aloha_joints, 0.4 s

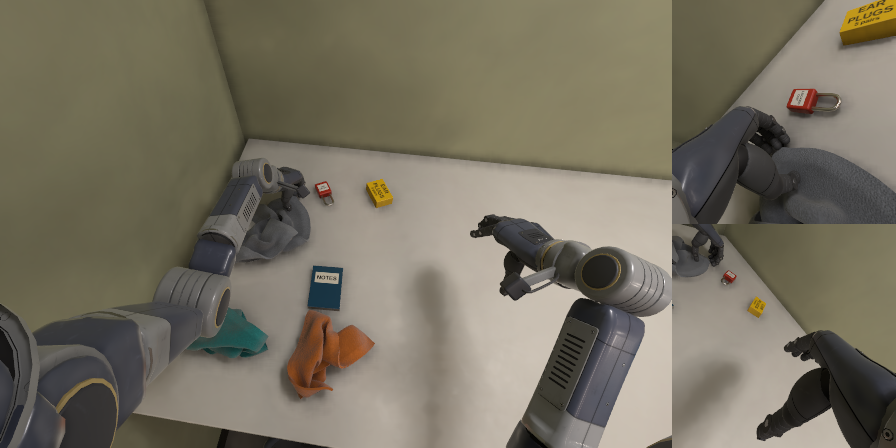R joints 36 5 -17 118 28 -86 -33, 438 -235 192, 13 3 -99, 93 35 13, 96, tips 15 -13 123, 21 105 125, 4 106 125, -13 107 121, -28 105 102. L joints 10 41 -13 38 23 -43 -23, 665 206 16, 0 0 -100, -97 25 0, 38, tips 14 -20 124, 21 -74 125, 4 -73 125, -13 -74 122, -28 -76 109. Torso joints 684. Base. Head 8 55. Camera 104 9 734, 57 8 -82, 14 -99 0
[0.169, 0.714, -0.232, 0.666, 0.397, -0.752, -0.402, 0.40, 0.014, -0.020, 0.124, 0.021, -0.074, 0.125, 0.004, -0.073, 0.125, -0.013, -0.074, 0.122, -0.028, -0.076, 0.109, 0.636, 0.084, -0.296, 2.067, 0.481, -1.498, -0.573, 1.00, 0.015, -0.013, 0.123, 0.021, 0.105, 0.125, 0.004, 0.106, 0.125, -0.013, 0.107, 0.121, -0.028, 0.105, 0.102, 0.684, 0.000, 0.000, 0.000, 0.137, 0.960]

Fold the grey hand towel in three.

[0.169, 0.713, -0.231, 0.649, 0.403, -0.740, -0.412, 0.13, 0.016, -0.041, 0.120, 0.021, -0.063, 0.124, 0.004, -0.068, 0.124, -0.013, -0.069, 0.122, -0.028, -0.071, 0.109, 0.635, 0.087, -0.297, 2.064, 0.480, -1.498, -0.570, 1.00, 0.015, -0.013, 0.123, 0.021, 0.106, 0.124, 0.004, 0.106, 0.125, -0.013, 0.107, 0.121, -0.028, 0.105, 0.102, 0.683, 0.000, 0.000, 0.000, 0.136, 0.959]
